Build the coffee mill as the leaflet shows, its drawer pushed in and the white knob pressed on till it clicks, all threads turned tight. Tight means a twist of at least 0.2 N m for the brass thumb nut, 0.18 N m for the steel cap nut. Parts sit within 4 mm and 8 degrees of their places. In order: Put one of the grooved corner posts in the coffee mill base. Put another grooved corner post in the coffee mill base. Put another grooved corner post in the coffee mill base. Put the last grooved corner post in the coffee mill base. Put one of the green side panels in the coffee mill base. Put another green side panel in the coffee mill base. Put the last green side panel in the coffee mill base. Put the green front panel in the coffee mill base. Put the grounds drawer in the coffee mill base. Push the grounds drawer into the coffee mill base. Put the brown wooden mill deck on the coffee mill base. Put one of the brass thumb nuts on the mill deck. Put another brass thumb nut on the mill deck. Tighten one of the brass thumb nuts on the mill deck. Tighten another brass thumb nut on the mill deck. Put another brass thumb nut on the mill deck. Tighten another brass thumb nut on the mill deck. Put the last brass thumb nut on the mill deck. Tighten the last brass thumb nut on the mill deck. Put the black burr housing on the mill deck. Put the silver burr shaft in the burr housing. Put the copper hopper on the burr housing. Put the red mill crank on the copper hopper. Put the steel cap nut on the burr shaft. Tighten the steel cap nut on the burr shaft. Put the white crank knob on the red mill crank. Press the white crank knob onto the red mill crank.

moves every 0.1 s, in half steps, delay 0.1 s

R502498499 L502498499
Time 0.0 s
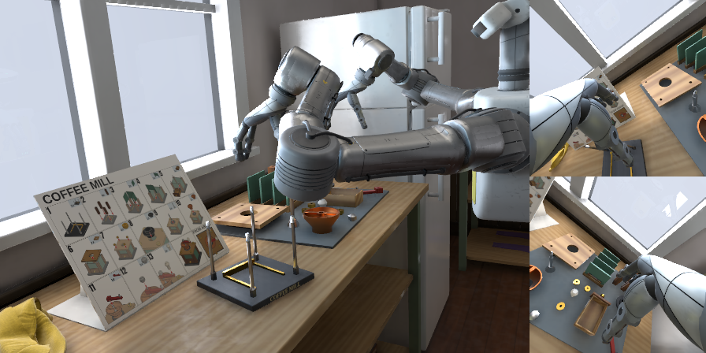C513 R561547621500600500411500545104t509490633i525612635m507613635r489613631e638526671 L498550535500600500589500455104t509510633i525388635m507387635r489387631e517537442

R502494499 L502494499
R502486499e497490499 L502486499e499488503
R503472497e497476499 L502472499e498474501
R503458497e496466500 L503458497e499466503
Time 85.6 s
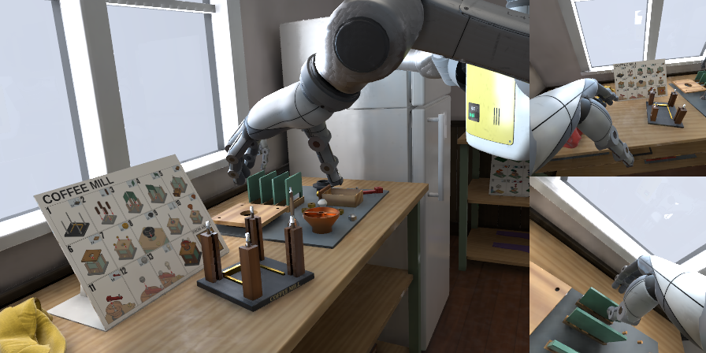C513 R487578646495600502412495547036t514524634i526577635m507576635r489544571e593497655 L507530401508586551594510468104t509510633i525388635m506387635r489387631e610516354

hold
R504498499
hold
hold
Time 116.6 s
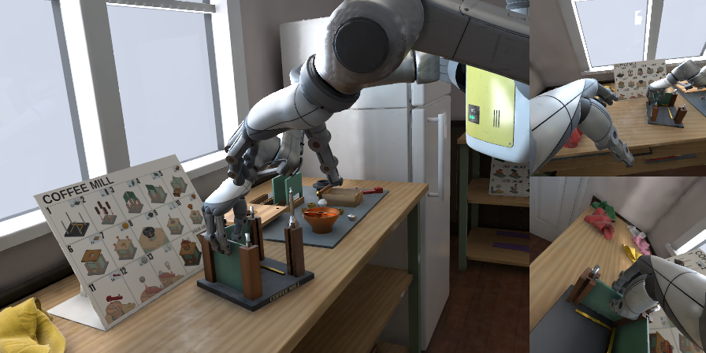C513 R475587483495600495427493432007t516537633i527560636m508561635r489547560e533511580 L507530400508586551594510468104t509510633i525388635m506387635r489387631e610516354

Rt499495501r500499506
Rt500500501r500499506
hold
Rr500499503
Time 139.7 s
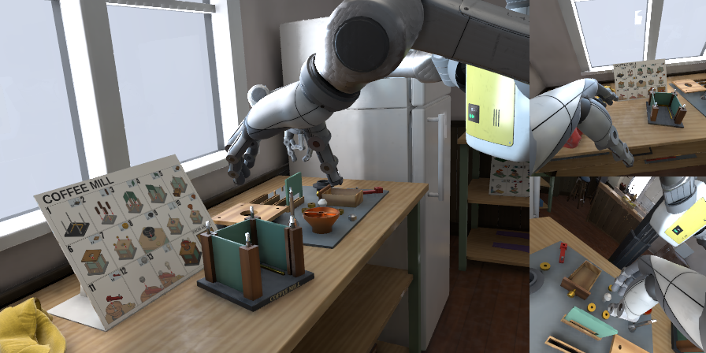C513 R523572627506600496587493451024t515530634i526571635m507571635r489544571e577506646 L507530401508586551594510468104t509510633i525388635m506387635r489387631e610517354

R482524511
hold
hold
hold
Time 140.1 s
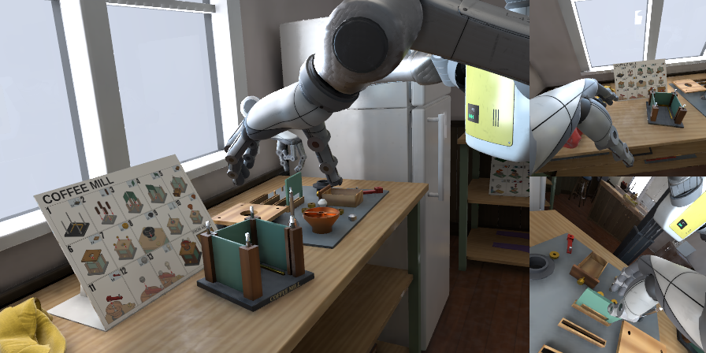C513 R518579630506600497587494451024t515530634i526571635m507571635r489544571e572510643 L507530401508586551594510468104t509510633i525388635m506387635r489387631e610517354

hold
hold
R500498500
R500498500
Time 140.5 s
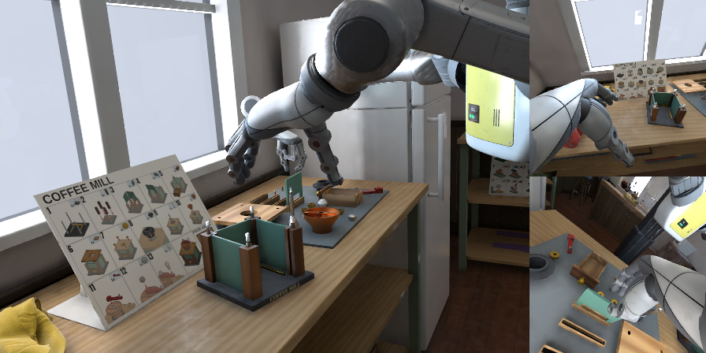C513 R518579630505600497587494451024t515530634i526571635m507571635r489544571e572510643 L507530401508586551594510468104t509510633i525388635m506387635r489387631e610517354

hold
hold
R502508499
R500520500
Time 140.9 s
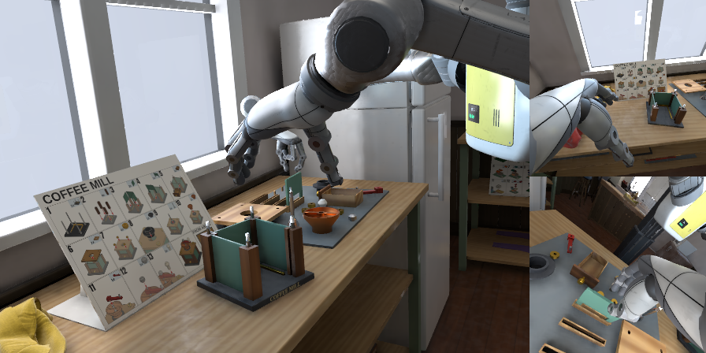C513 R518579630505600497587494451024t515530634i526571635m507571635r489544571e572510643 L507530401508586551594510468104t509510633i525388635m506387635r489387631e610517354

R500532500
R502538499
R502536499
R502526499
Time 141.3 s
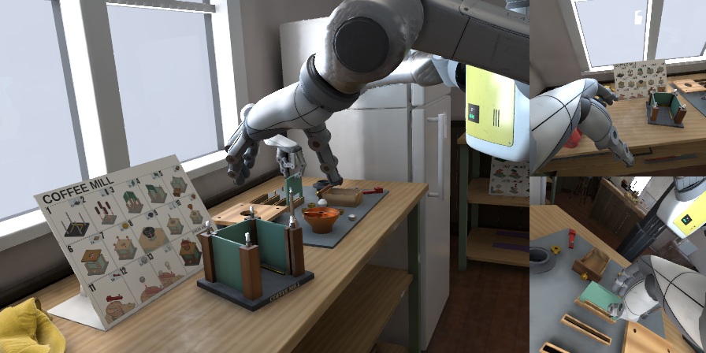C513 R518586630505600497587494451024t515530634i526571635m507571635r489544571e571514641 L507530401508586551594510468104t509510633i525388635m506387635r489387631e610517354

R502512499
hold
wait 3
R504498501
hold
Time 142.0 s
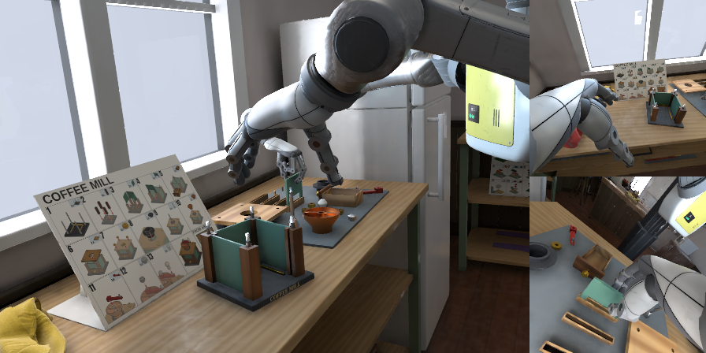C513 R517589630505600497587494451024t515530634i526571635m507571635r489544571e570516641 L507530401508586551594510468104t509510633i525388635m506387635r489387631e610517354

hold
hold
Rt501504500i500497500m500496500
Rt501506500i500496500m500495500
Ri500496500m500495500
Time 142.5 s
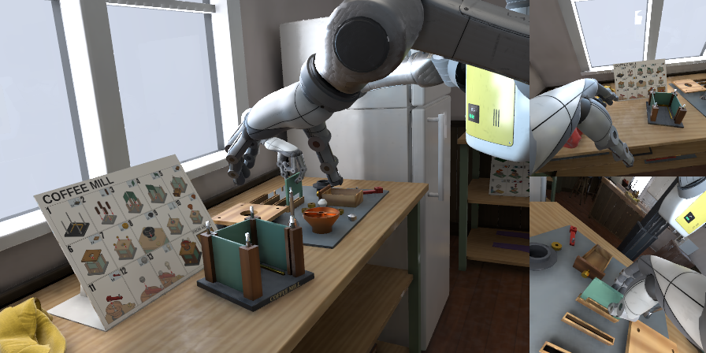C513 R518589630505600497587494451020t516532634i526569635m507568636r489544571e570515641 L507530401508586551594510468104t509510633i525388635m506387635r489387631e610517354

Rt501505500i500495500m500495500
Rt501505500i500495500m500495500
Ri500495500m500495500
Rt501504500i500495500m500494500
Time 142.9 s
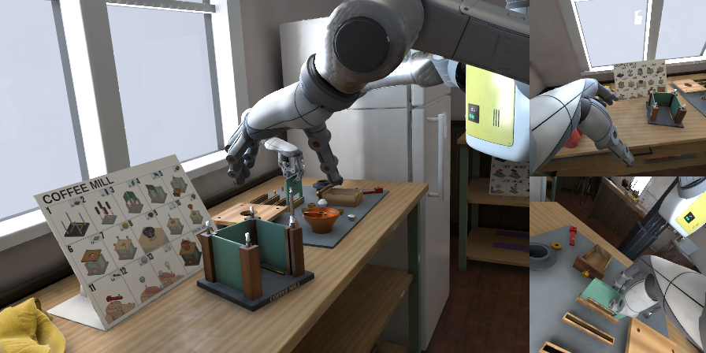C513 R518589630505600497587494451007t517539634i526563635m507562636r489544571e570515641 L507530401508586551594510468104t509510633i525388635m506387635r489387631e610517354

Rt501505500i500495500m500494500
Rt500500499i500495500m500500499
Rt500502499m500498499
Rt501513496i499495498m499493497r500500499
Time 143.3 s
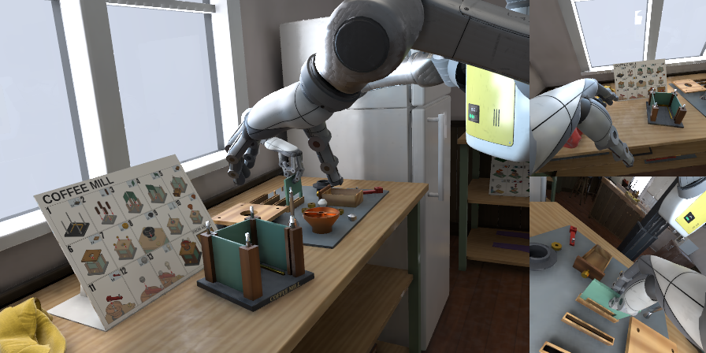C513 R518588630505600497587494451004t517539635i526559636m507559636r489544571e570515641 L507530401508586551594510468104t509510633i525388635m506387635r489387631e610517354

Rt503524492i498492496m499488495r500500497
Rt504531487i497488494m499485492
Rt503529487i497487494r500500497
R502484499t503529487r500500497
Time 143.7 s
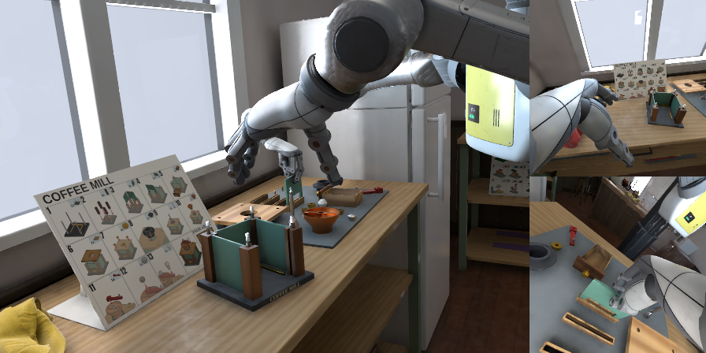C513 R518589630505600497587494451000t517542634i526558635m509558636r489544569e570516641 L507530401508586551594510468104t509510633i525388635m506387635r489387631e610517354

R502460499t503529487r500500497
R501436489t504529487m495485492r500500497
R500416471500502500500t504529487r500501497
R496416447t504529487r500501497
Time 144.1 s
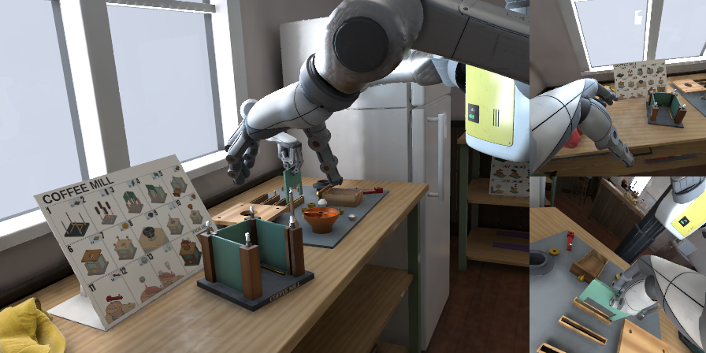C513 R517579628505600497587495451000t517542634i527558635m504558636r489544565e571512642 L507530401508586551594510468104t509510633i525388635m506387635r489387631e610517354

R492430424500504500500t504529487r500501497
R490444408499506498500t503529487i496486494
R488448402499506498500t503529487r500501498
R490450401498506501500t503529487
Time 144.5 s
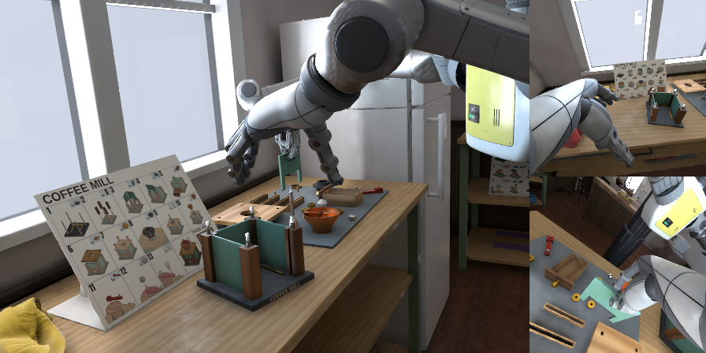C513 R515565611505600498585495448000t517542634i526559635m501557635r489545561e570506642 L507530401508586551594510468104t509510633i525388635m506387635r489387631e610517354

R490450403498506501500t503529487m504486492r499501499
R490454403498506501500t502529487i496485494
R489462399498506499500t502529487
R488472395498506499500t502529487i496485493m504485492e453498457
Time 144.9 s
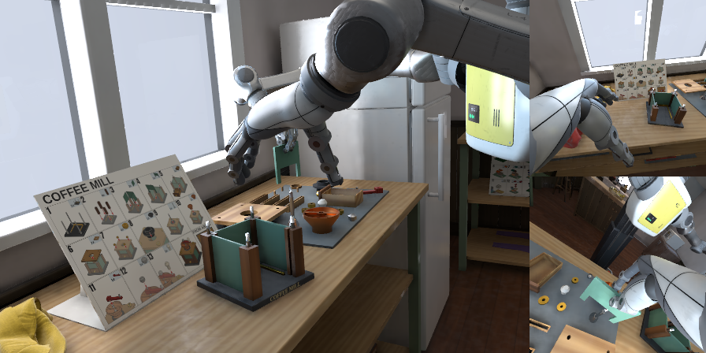C513 R513555590504600498583495445000t517542634i526559636m501556635r489546560e564504637 L507530401508586551594510468104t509510633i525388635m506387635r489387631e610517354

R487484392498506501500t502528487
R489490391498506501500t501528487m502486492
R490492393498506501500t501529487m498488493
R488492393498508501500t501529487i497486494
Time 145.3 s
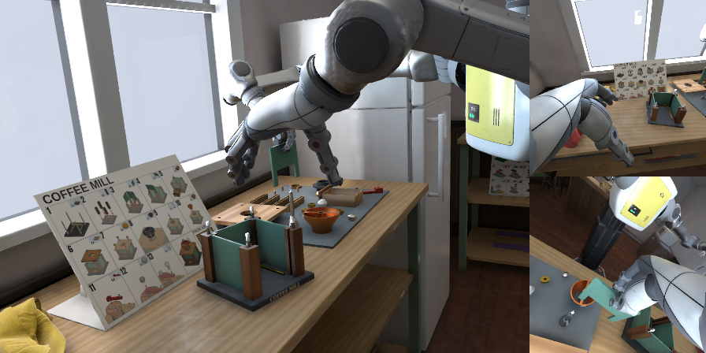C513 R510551567505600497581494441000t517541634i525558635m508557635r488546560e555504628 L507530400508586551594510468104t509510633i525388635m506387635r489387631e610516354

R487492392499508502500t501529487
R488490393499506502500t501529487
R488492393498506501500t501529487
R488492393498506501500t501528488
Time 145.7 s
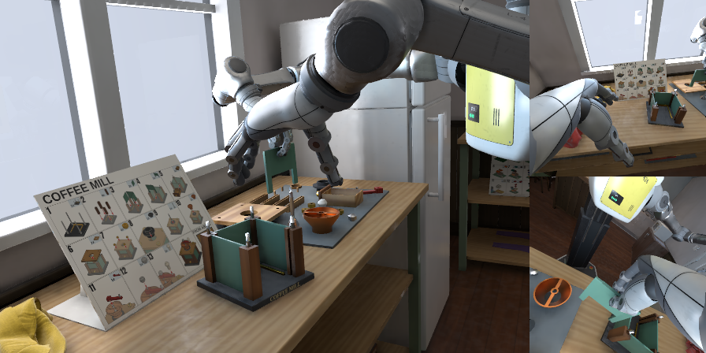C513 R506549543504600497578495437000t517542634i525559635m508557635r488546560e546505615 L507530400508586551594510468104t509510633i525388635m506387635r489387631e610516354

R488492393498506501500t501528487m498487493
R490492393499506502500t501528487
R490492393499508502500t501529487
R488492393499508502500t501528488
